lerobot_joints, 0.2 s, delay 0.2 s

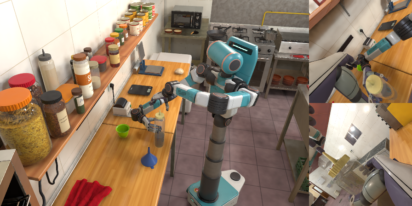R joints 30 35 -28 64 133 -97 -8, 419 -168 215, -77 64 0, 64 77 2, 66, tips 15 7 123, 21 90 123, 4 85 123, -12 87 119, -28 88 105. L joints 108 13 -100 101 -84 45 -162, 418 -171 366, 0 0 -100, -29 96 0, 93, tips 15 10 122, 21 -103 119, 4 -105 123, -13 -106 119, -28 -101 98. Torso joints 601. Camera 1203 979 1347, -45 -69 -57, -84 54 0
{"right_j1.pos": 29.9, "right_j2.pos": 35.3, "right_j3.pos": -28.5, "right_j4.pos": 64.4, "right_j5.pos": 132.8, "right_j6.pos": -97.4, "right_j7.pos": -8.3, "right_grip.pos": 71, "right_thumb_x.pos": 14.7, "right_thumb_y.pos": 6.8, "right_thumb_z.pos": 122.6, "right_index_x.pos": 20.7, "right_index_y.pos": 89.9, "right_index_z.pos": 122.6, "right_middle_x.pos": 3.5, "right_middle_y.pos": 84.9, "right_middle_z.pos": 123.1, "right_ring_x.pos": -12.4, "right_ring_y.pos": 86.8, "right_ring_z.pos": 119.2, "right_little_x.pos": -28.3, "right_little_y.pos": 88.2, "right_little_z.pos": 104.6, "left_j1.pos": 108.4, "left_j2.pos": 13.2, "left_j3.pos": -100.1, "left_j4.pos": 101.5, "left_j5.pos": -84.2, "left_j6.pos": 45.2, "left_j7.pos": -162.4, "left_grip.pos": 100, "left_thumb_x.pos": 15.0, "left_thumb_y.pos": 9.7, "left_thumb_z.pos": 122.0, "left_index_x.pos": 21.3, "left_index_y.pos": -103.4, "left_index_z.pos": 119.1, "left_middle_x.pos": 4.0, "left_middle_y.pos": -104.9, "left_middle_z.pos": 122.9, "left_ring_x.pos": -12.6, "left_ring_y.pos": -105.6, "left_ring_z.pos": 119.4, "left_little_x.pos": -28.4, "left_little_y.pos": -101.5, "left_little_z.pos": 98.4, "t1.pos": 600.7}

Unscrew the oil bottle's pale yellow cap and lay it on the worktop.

{"right_j1.pos": 29.6, "right_j2.pos": 35.6, "right_j3.pos": -28.3, "right_j4.pos": 65.1, "right_j5.pos": 132.9, "right_j6.pos": -97.1, "right_j7.pos": -8.1, "right_grip.pos": 54, "right_thumb_x.pos": 17.2, "right_thumb_y.pos": 41.4, "right_thumb_z.pos": 115.1, "right_index_x.pos": 20.7, "right_index_y.pos": 72.5, "right_index_z.pos": 123.7, "right_middle_x.pos": 4.4, "right_middle_y.pos": 73.9, "right_middle_z.pos": 121.6, "right_ring_x.pos": -11.9, "right_ring_y.pos": 80.9, "right_ring_z.pos": 119.2, "right_little_x.pos": -28.2, "right_little_y.pos": 87.2, "right_little_z.pos": 105.2, "left_j1.pos": 108.6, "left_j2.pos": 13.1, "left_j3.pos": -100.0, "left_j4.pos": 101.7, "left_j5.pos": -84.2, "left_j6.pos": 45.3, "left_j7.pos": -162.0, "left_grip.pos": 100, "left_thumb_x.pos": 15.0, "left_thumb_y.pos": 9.7, "left_thumb_z.pos": 122.0, "left_index_x.pos": 21.3, "left_index_y.pos": -103.4, "left_index_z.pos": 119.1, "left_middle_x.pos": 4.0, "left_middle_y.pos": -104.9, "left_middle_z.pos": 122.9, "left_ring_x.pos": -12.6, "left_ring_y.pos": -105.6, "left_ring_z.pos": 119.4, "left_little_x.pos": -28.4, "left_little_y.pos": -101.5, "left_little_z.pos": 98.4, "t1.pos": 600.7}
